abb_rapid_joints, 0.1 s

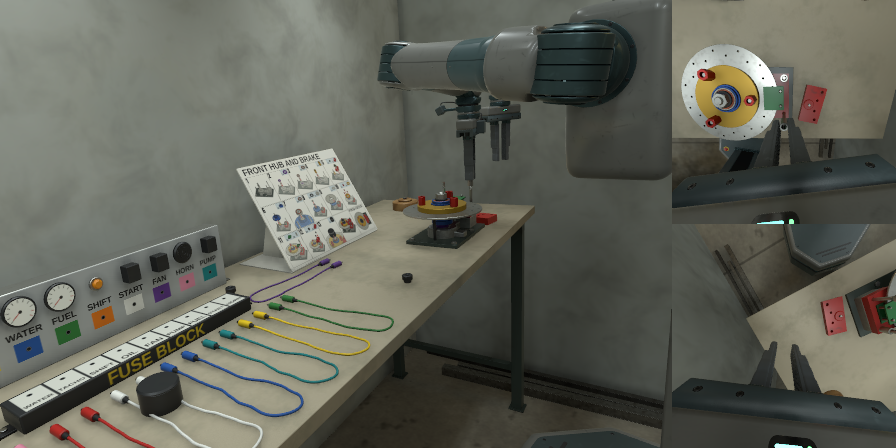R joints 103 71 -103 109 -86 88 -118, 528 -461 184, 0 0 -100, 42 91 0, 26. L joints 97 -12 -99 81 -81 81 -70, 505 -219 162, 0 0 -100, 32 -95 0, 14. Torso joints 709. Base. Camera -202 1033 394, 70 -67 -24, -71 -70 -9
T_ROB_R: MoveAbsJ [102.8,71.2,-102.7,108.8,-86.5,88.1,-117.8], vmax, fine, tool0;
T_ROB_R: g_MoveTo 25.8;
T_ROB_L: MoveAbsJ [97.4,-12.2,-99.1,80.9,-81.1,80.6,-69.5], vmax, fine, tool0;
T_ROB_L: g_MoveTo 13.9;
Set_torso [709.3];
Set_base [0.0,0.0,0.0];

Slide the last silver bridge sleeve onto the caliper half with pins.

T_ROB_L: MoveAbsJ [94.9,-12.5,-101.2,80.7,-83.4,78.6,-69.2], vmax, fine, tool0;
T_ROB_L: g_MoveTo 0.0;
Set_base [0.2,-0.1,0.0];
